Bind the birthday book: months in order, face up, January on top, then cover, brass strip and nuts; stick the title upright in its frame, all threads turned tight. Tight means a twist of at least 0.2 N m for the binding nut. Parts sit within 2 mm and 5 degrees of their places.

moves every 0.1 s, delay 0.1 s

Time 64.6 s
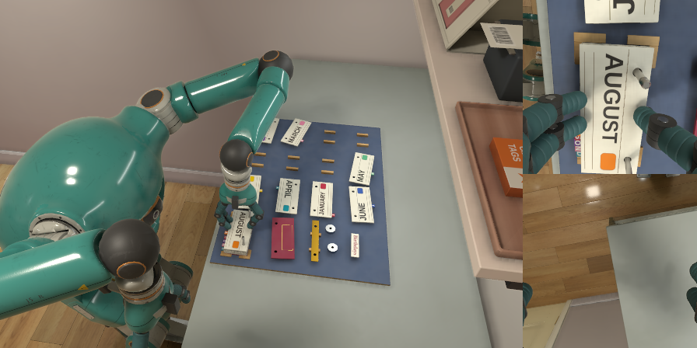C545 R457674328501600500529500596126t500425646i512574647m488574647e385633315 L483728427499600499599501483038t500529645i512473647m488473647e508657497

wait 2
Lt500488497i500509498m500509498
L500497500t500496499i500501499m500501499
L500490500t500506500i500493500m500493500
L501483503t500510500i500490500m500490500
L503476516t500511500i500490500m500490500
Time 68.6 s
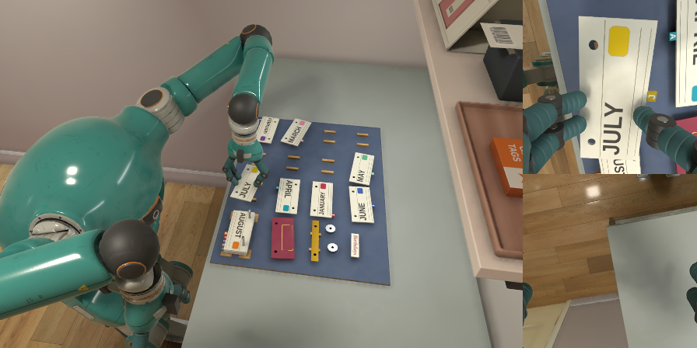C545 R457674328501600500529500596126t500425646i512574647m488574647e385633315 L488716454500600500594500467038t500528645i512473647m488473647e496655527

L499499486500550500500e510503485
L499499486500550500500e510504485
L498499486500550500500e510504485
L498500486500550500500e510506485
L499500486500550500500e509505485
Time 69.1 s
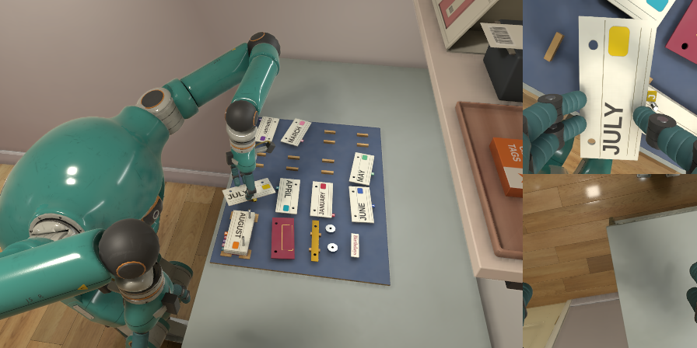C545 R457674328501600500528500596126t500425646i512574647m488574647e385633315 L487715446500600500534500406038t500528645i512473647m488473647e501657519

L499500486500550500500e509506486
L498500486500550500500e509507485
L498501486500550500500e508506485
L499501486500550500500
L499500486500550500500
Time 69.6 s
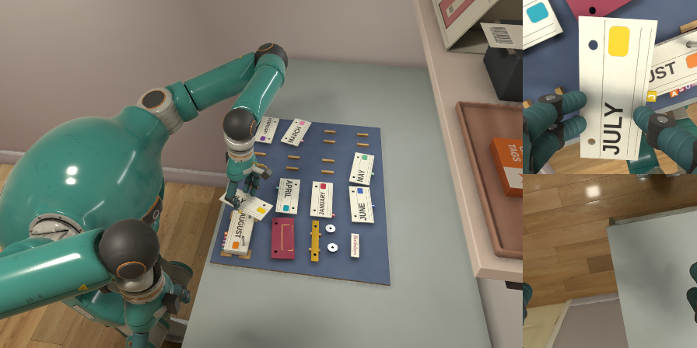C545 R457674328501600500529500596126t500425646i512574647m488574647e385633315 L486715438500600499444500417038t500528645i512473647m488473647e506660510

L499501487500550500500
L498501487500548500500e506508483
L498502486500540500500e505505484
L499502486500530500500
L499504489500518500500
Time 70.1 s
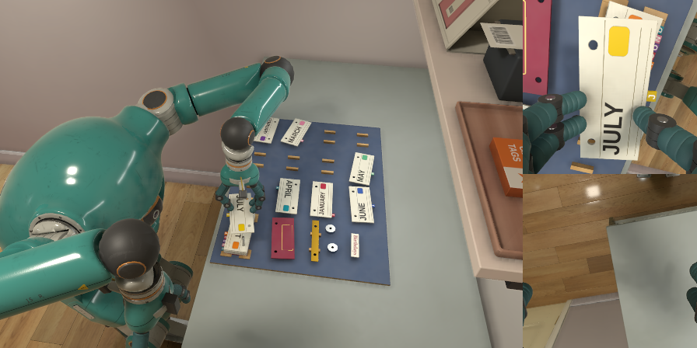C545 R457674328501600500529500596126t500425646i512574647m488574647e385633315 L485716430500600499400500499038t500528645i512473647m488473647e510664501

L499505491499508500500
L499504495500503500500
L500501499500501500500
L500500500
hold
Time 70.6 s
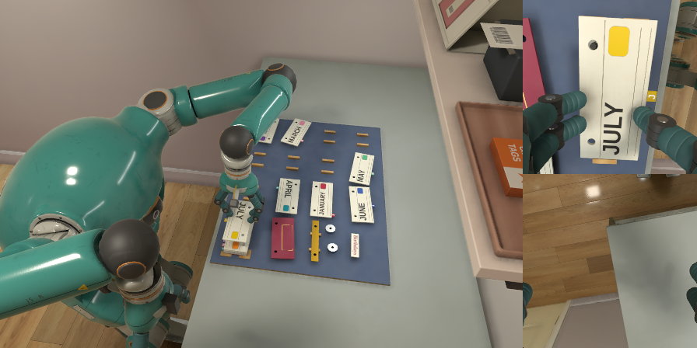C545 R457674328501600500528500596126t500425646i512574647m488574647e385633315 L485718426500600499402500517038t500528645i512473647m488473647e511666496

hold
L500501500
L500503501500499499500
L500504501
L500504500
L500505500
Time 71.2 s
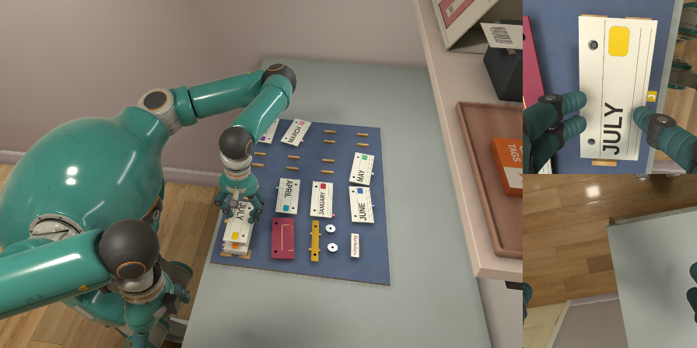C545 R457674328501600500528500596126t500425646i512574647m488574647e385633315 L485719427501600499401501516038t500528645i512473647m488473647e511667497

L500505500
L500504500
hold
hold
hold
L500505500
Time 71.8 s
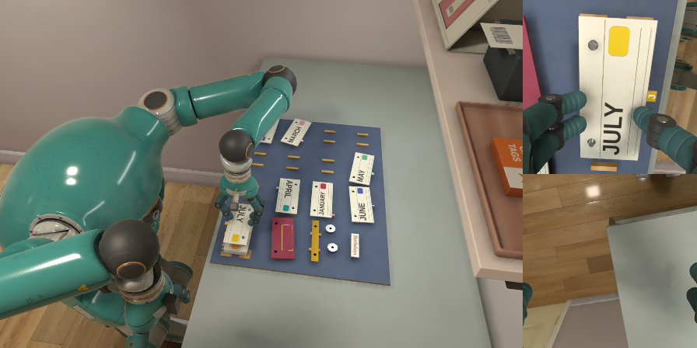C545 R457674328501600500528500596126t500425646i512574647m488574647e385633315 L485721426501600499401501516038t500528645i512473647m488473647e511668497

L500511500
L500514501
L500514500
L500511500
L500506500
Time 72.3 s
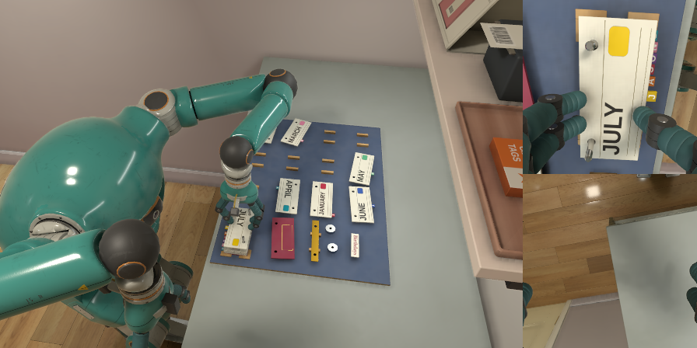C545 R457674328501600500528500596126t500425646i512574647m488574647e385633315 L485726427501600499401501516038t500528645i512473647m488473647e512671497

L500503500
hold
hold
hold
L500499500t500488497i500509498m500509498
L500497500t500497499i500502499m500501499
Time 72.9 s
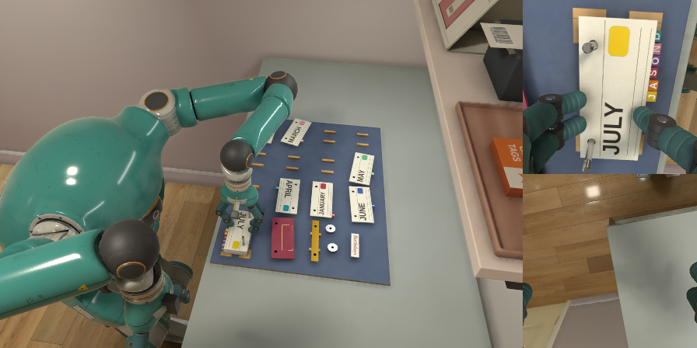C545 R457674328501600500528500596126t500425646i512574647m488574647e385633315 L484728427501600499401501516038t500528645i512473647m488473647e512672497

L500491500t500506500i500493500m500493500
L503484501t500510500i500490500m500490500
L517477506t500511500i500490500e495485512
L533474511t500506500i500495500
L546482516
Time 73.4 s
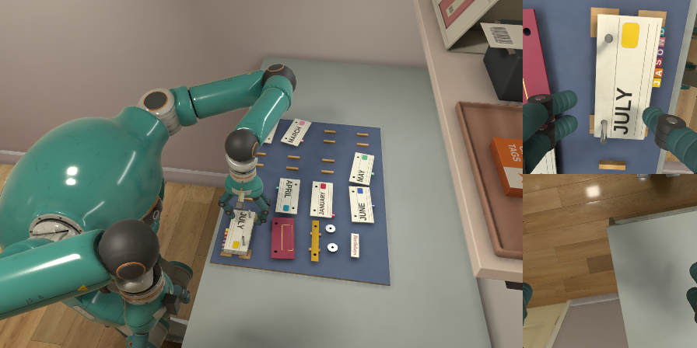C545 R457674328501600500529500596126t500425646i512574647m488574647e385633315 L490720428501600499401501516056t500537645i512464647m488464647e511668499

L555492518500499500500
L558498519500498500500
L558500520
L557500520500499500500e497502510
L557500519500498500500e498499505
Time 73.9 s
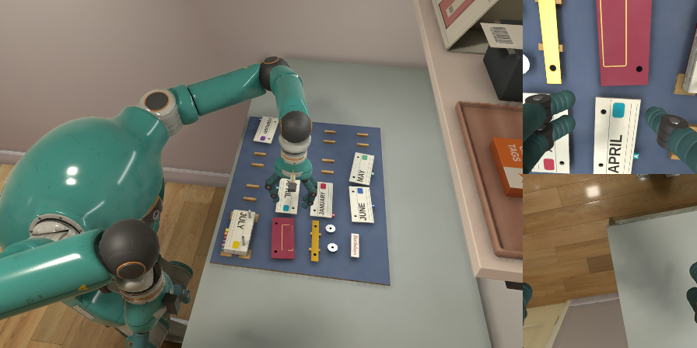C545 R457674328501600500528500596126t500425646i512574647m488574647e385633315 L520716438500600499401500514058t500538645i512463647m488463647e508670511

L558500519500498499500
L558501519
L557503519500499499500
L556508518501498499500
L551516516501498499500
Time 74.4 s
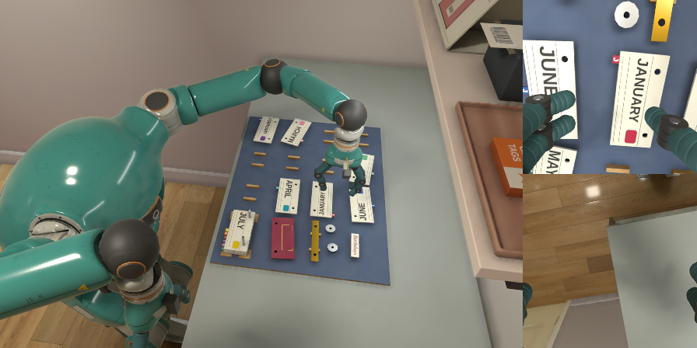C545 R457674328501600500529500596126t500425646i512574647m488574647e385633315 L549717447500600499401500511058t500538645i512463647m488463647e509671509

L543523513
L527524508
L512519503500500499500
L503511500
hold
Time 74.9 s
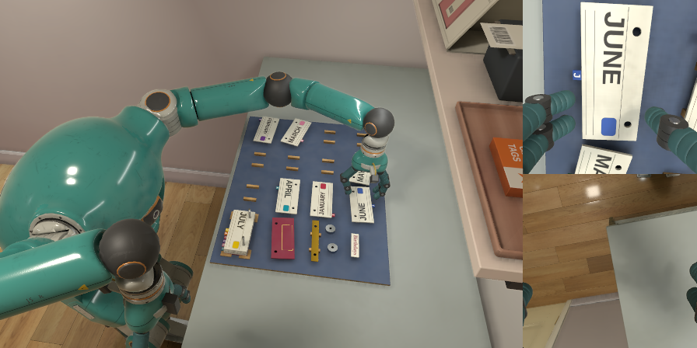C545 R457674328501600500528500596126t500425646i512574647m488574647e385633315 L568728453501600500400501510058t500538645i512463647m488463647e511676502

hold
hold
L500504499t500496500i500504500m500504500
L500508499t500495500i500505500m500505500
L500507499t500495500i500505500m500505500
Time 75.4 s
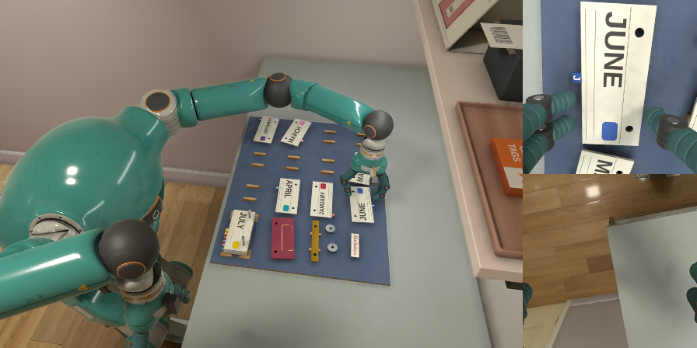C545 R457674328501600500529500596126t500425646i512574647m488574647e385633315 L568729453501600500400501510055t500536645i512465647m488464647e512677502

L500504499t500495500i500505500m500505500
Lt500495500i500505500m500505500
Lt500495500i500506500m500506500
Lt500495500i500506500m500506500
Lt500495500i500506500m500506500
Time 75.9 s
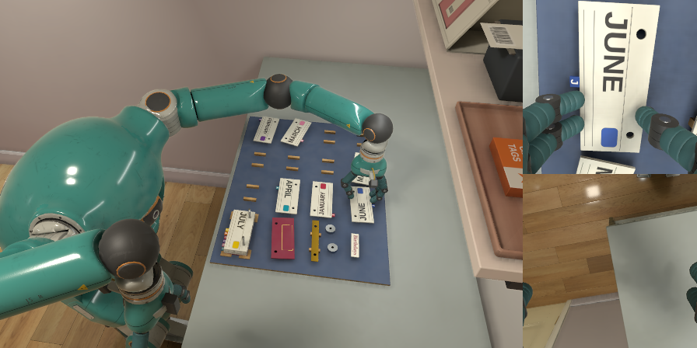C545 R457674328501600500529500596126t500425646i512574647m488574647e385633315 L568731452501600500400501510041t500529645i512472647m488472647e512678502

Lt500499500i500506500m500506500
Li500502499m500502499
Lt500493498i500505498m500505498
L499500501t500488496i500508497m500508497
L499493500t500484495i500511497m500511497
L497483499500498500500
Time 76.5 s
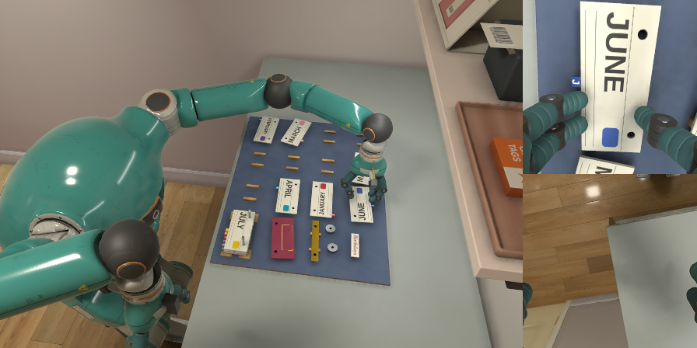C545 R457674328501600500528500596126t500425646i512574647m488574647e385633315 L568730452501600500400501510038t500529646i512474647m488474647e512678502

L488473495500491500500t500485496
L478468491500483500500
L468474487500470500500
Re499500500 L462483484500459501500e495486512
L460491483500454501500e493478510
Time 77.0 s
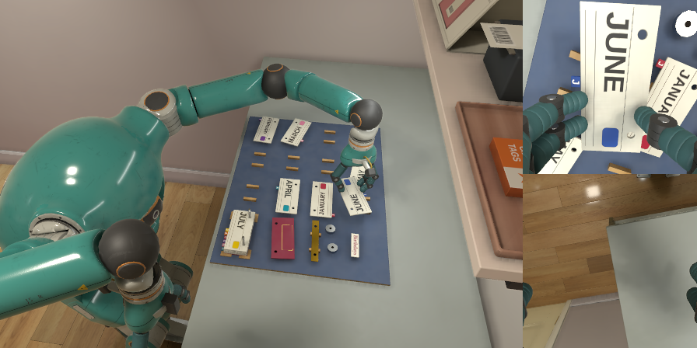C545 R457674328501600500529500596126t500425646i512574647m488574647e385633315 L557717448501600500403501475038t500529646i512474647m488474647e510672505

L459495483500452500500e493479509
L459498483500451500500
L459500483499450501500
L460500484499451501500
L459500483499451501500
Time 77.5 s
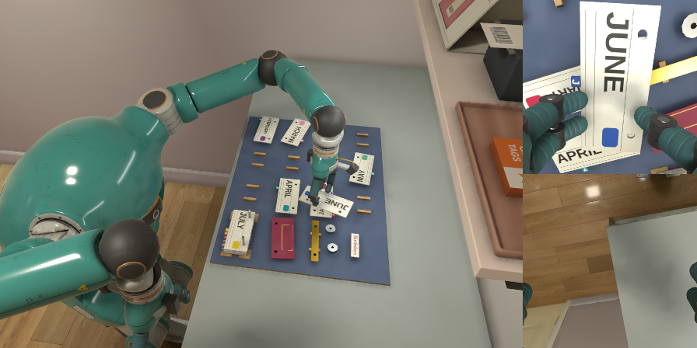C545 R457674328501600500528500596126t500425646i512574647m488574647e385633315 L534715439501600500460500408038t500529646i512474647m488474647e507664509

L459500483500451501500e499490495
L459500483500450501500e499488492
L460500483500451500500e499487490
L459500483500451500500
L459499483500451501500
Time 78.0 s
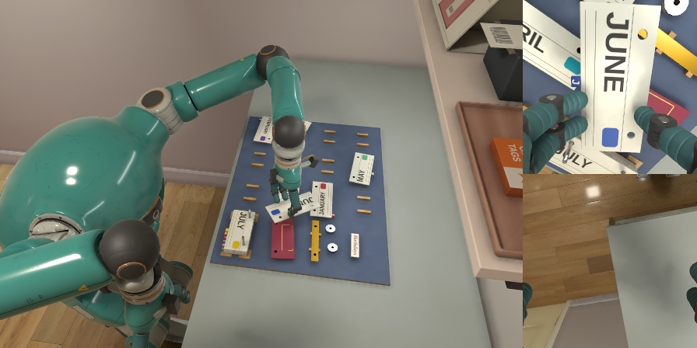C545 R457674328501600500529500596126t500425646i512574647m488574647e385633315 L511715430501600499548499412038t500529646i512474647m488474647e507658506

L459500483499451501500
L459501483500454500500
L458502483500461501500
L463504484500471501500e498486477
L474506489500484500500e499492482
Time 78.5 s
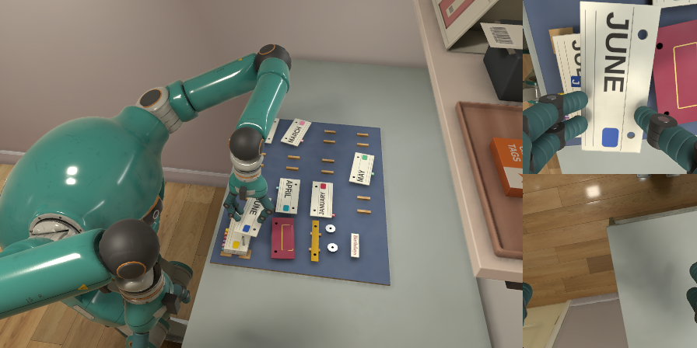C545 R457674328501600500528500596126t500425646i512574647m488574647e385633315 L490716423500600500595500469038t500529646i512474647m488474647e507652496

L485506494500493500500e501499490
L494503498e501501497
hold
L500500500
hold
L500501500
L500502500
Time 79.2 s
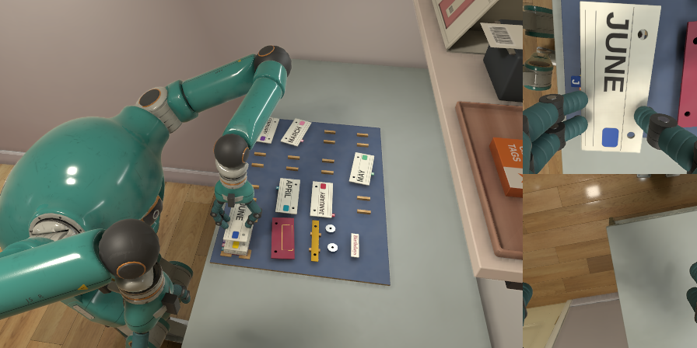C545 R457674328501600500529500596126t500425646i512574647m488574647e385633315 L482718420500600500599500484038t500529646i512474647m488474647e506650490

L499503501500500501500
L499504501
L500504500
L501505500
L500505500
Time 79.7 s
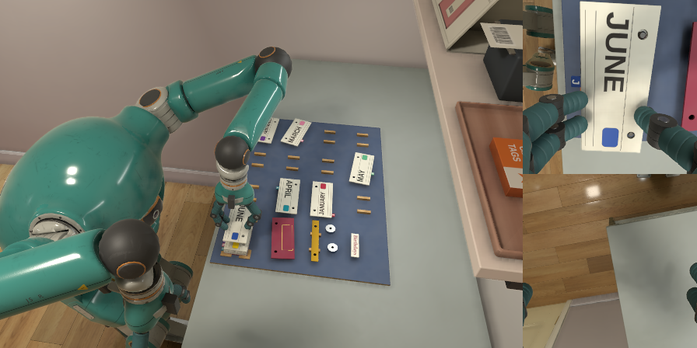C545 R457674328501600500528500596126t500425646i512574647m488574647e385633315 L482719420499600500599501484038t500529646i512474647m488474647e507651490

hold
hold
hold
L500505500
L501510500
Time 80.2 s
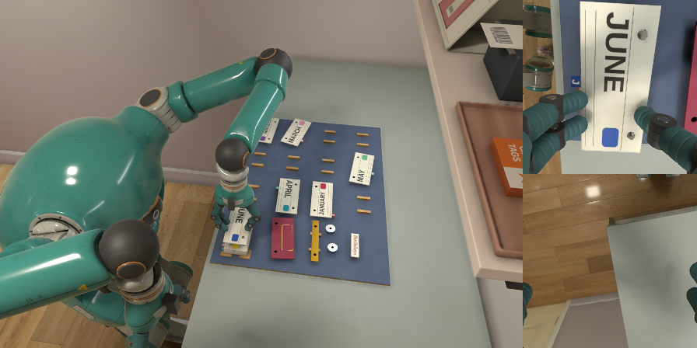C545 R457674328501600500528500596126t500425646i512574647m488574647e385633315 L482721420499600500599501484038t500529646i512474647m488474647e507652490

L500513500
L500512500
L500509500
L500506500
L500503500
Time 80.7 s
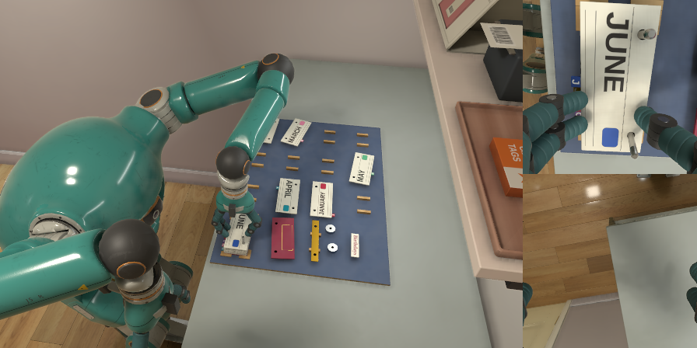C545 R457674328501600500528500596126t500425646i512574647m488574647e385633315 L482727420499600500599501483038t500529646i512474647m488474647e508655489

hold
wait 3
L500499500m500511497
L500497500t500491497i500506498m500506498
L501491501t500501499i500497499m500497499
L503485502t500508500i500490500m500490500
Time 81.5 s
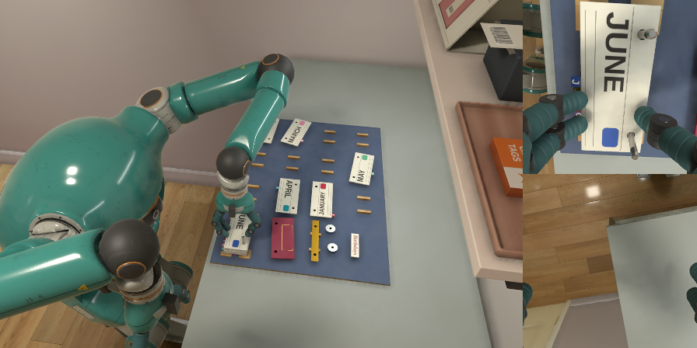C545 R457674328501600500528500596126t500425646i512574647m488574647e385633315 L482726420499600500599501483038t500529645i512474647m488474647e508655489

L514479510t500510500i500489500m500489500
L528476520
L539483529500501500500t500504500i500496500m500496500e492498539
L546493534500502500500t500501500m500499500e492504541
L548499535500502500500e492508538
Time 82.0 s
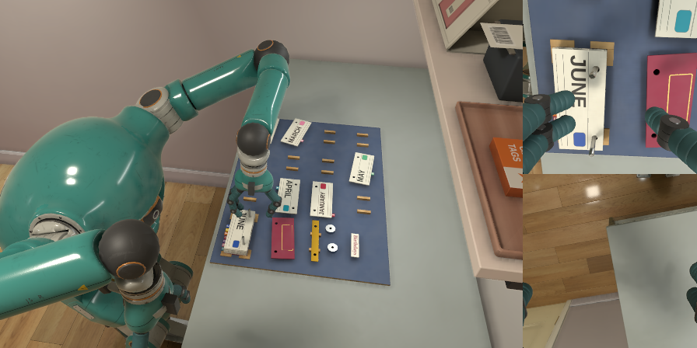C545 R457674328501600500529500596126t500425646i512574647m488574647e385633315 L496717429499600499598501483058t500538645i512463647m488463646e506652501

L548500535500502499500e492509532
L548500535500503499500e491508529
L549500535
L549500535501503500500
L548500534
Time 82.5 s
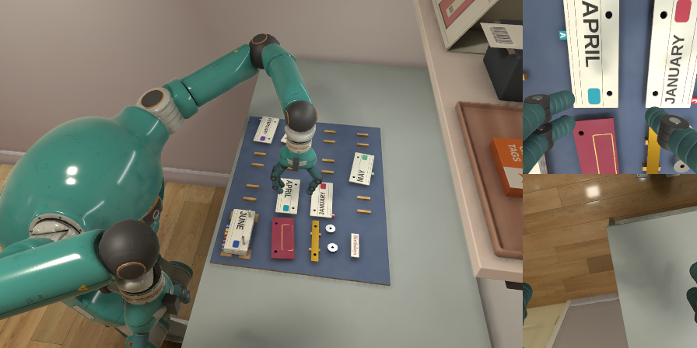C545 R457674328501600500529500596126t500425646i512574647m488574647e385633315 L520716446500600499598500479058t500538645i512463647m488463646e502657519

L547500534500503499500
L548500535500503499500
L548500534500503499500
L547501534e504504496
L547504534501502499500e505502492
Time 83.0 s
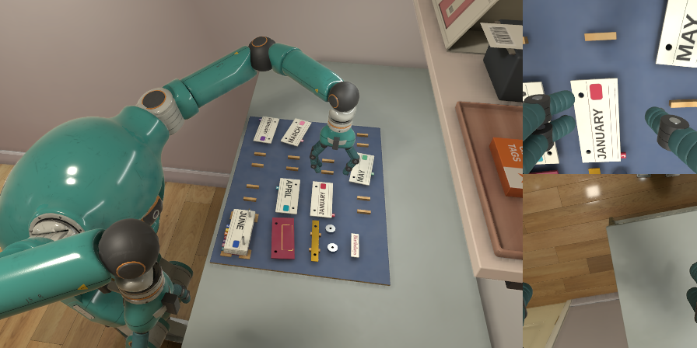C545 R457674328501600500528500596126t500425646i512574647m488574647e385633315 L547716465500600499597500474058t500538645i512463647m488463646e501661523

L547508533501503499500e508508488
L543516530500503499500e510512486
L535523524
L521522514
L509518505
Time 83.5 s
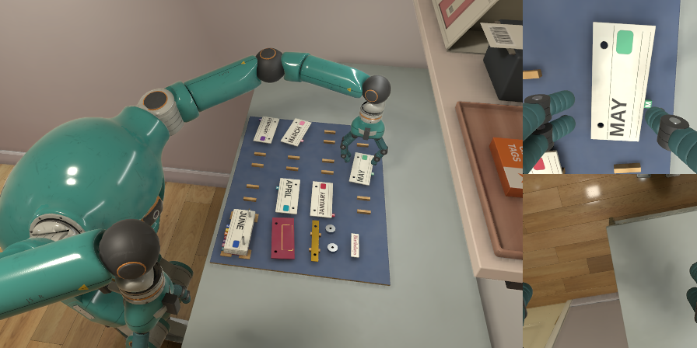C545 R457674328501600500529500596126t500425646i512574647m488574647e385633315 L571723482500600500595500470058t500538645i512463647m488463646e505666517

L502510501
hold
hold
L500505499t500496500i500504500m500504500
L500508499t500495500i500505500m500505500
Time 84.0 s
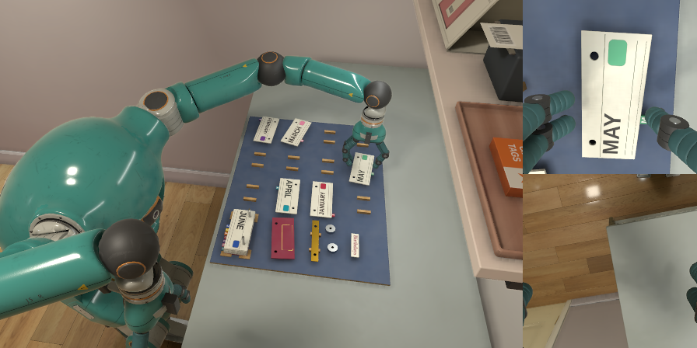C545 R457674328501600500528500596126t500425646i512574647m488574647e385633315 L574728483501600500595499470058t500538645i512463647m488463646e506669516

L500508500i500505500m500505500
L500504500t500495500i500505500m500505500
Lt500495500i500505500m500505500
Lt500495500i500505500m500505500
Lt500495500i500505500m500505500
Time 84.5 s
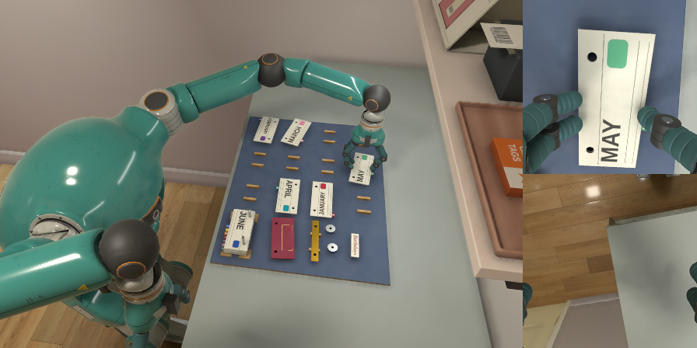C545 R457674328501600500528500596126t500425646i512574647m488574647e385633315 L574731483501600500595499470044t500531645i512470647m488470647e506670516

Lt500495500i500505500m500505500
Lt500495500i500505500m500505500
Lt500501500i500505500m500501500
Lt500496499i500503499m500503499
L500500500t500491497i500506498m500507498
L500493500500501500500t500486496i500510497m500510497
L498484498500502500500t500485496
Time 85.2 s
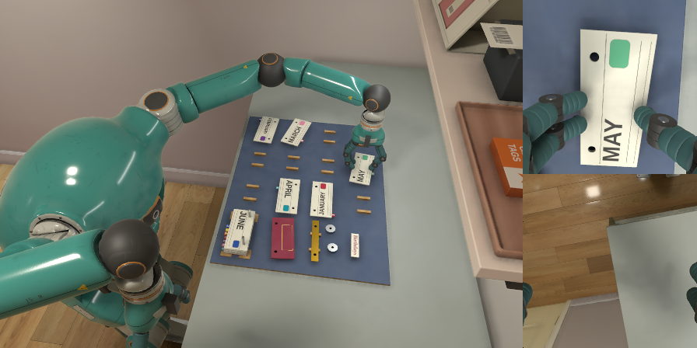C545 R457674328501600500528500596126t500425646i512574647m488574647e385633315 L573730483501600500595500470038t500529646i512473647m488473647e506670516

L488473492500508500500
L477467484500516500500
L466472477500529500500
L459482472500540500500
L456492470500546500500
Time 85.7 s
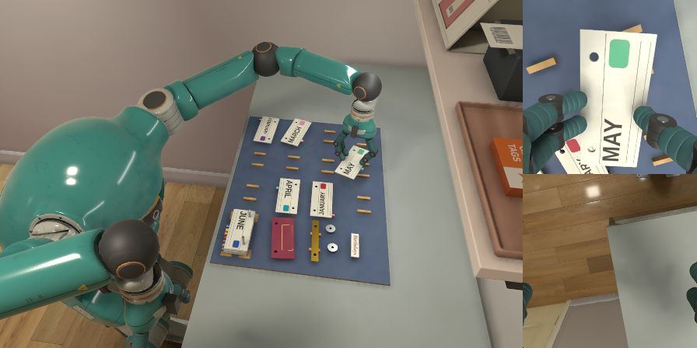C545 R457674328501600500528500596126t500425646i512574647m488574647e385633315 L562717475501600500580499440038t500529646i512473647m488473647e503664520

L455497469500549500500e494494508
L455500469500550501500e496494504
L455500468500549501500
L454500468500550501500
L454500469500550501500
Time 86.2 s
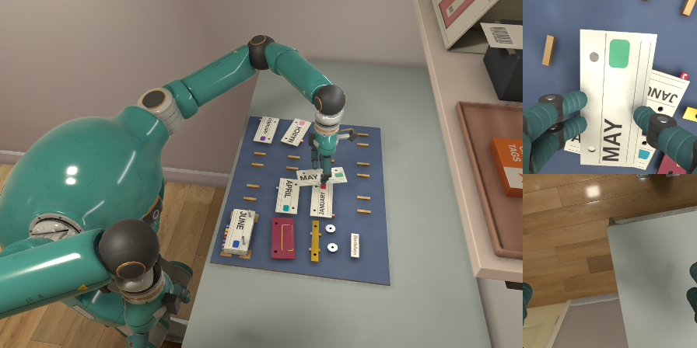C545 R457674328501600500529500596126t500425646i512574647m488574647e385633315 L537715458501600500500500400038t500529646i512473647m488473647e500661524

L455500469500550501500
L455501468500550501500e507497485
L454500468500550501500e508496482
L454500469500550501500e509497479
L455500469500550501500
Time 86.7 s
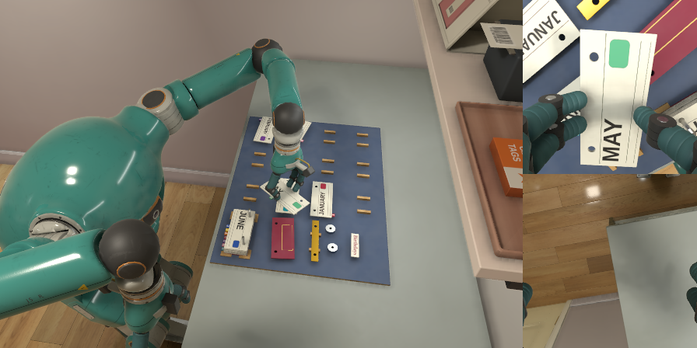C545 R457674328501600500529500596126t500425646i512574647m488574647e385633315 L511715442501600500419500442038t500529646i512473647m488473647e503660518

L455500468499548501500
L456501469499540500500
L459503472500532500500
L471505480500519501500
L483507488500508501500
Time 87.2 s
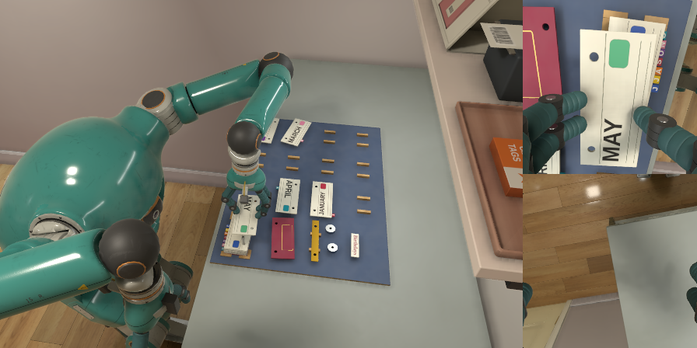C545 R457674328501600500528500596126t500425646i512574647m488574647e385633315 L489716427501600499400501510038t500529646i512473647m488473647e509660500

L492505495
Le500498500
L500500500499500500500
hold
hold
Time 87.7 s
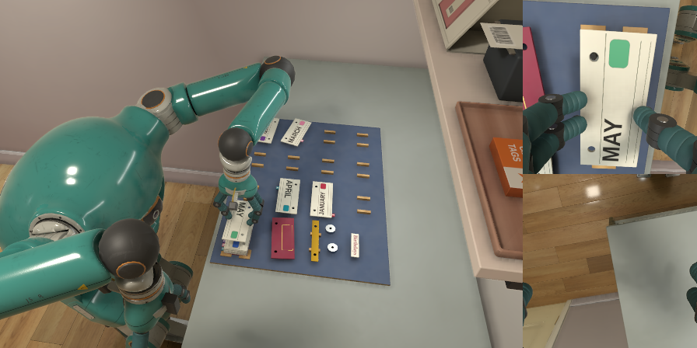C545 R457674328501600500528500596126t500425646i512574647m488574647e385633315 L484718424500600499401500517038t500529646i512473647m488473647e509660495

L501501500
L501503500501499500500
L501504500
L500504500
L500504500
L500505500
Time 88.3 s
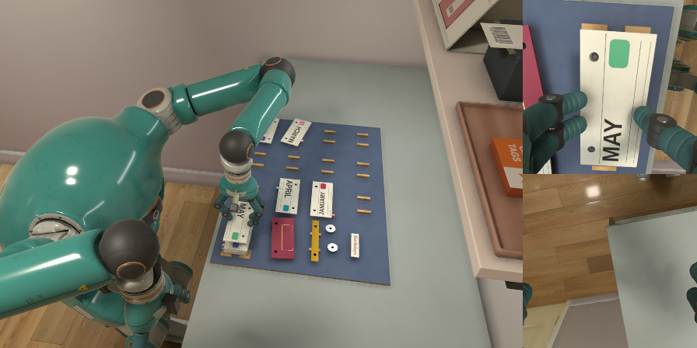C545 R457674328501600500528500596126t500425646i512574647m488574647e385633315 L484719424500600500401500516038t500529646i512473647m488473647e510661495

L500508500
L500511500
L500512500
L500511500
L499508500
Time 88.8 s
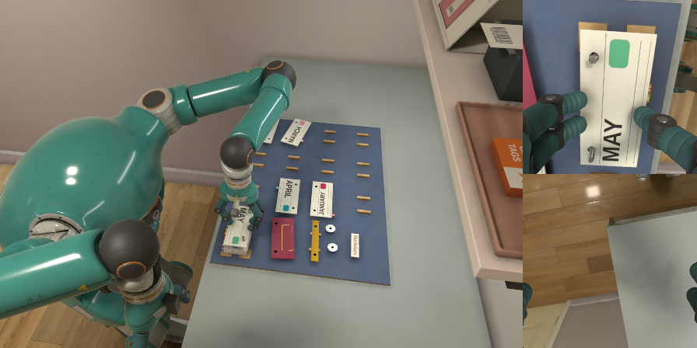C545 R457674328501600500528500596126t500425646i512574647m488574647e385633315 L484724424500600500401500516038t500529646i512473647m488473647e510664495

L500505500
L500503500
L500501500
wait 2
L500499500t500488497i500509498m500509498
L500497500t500496499i500501499m500501499
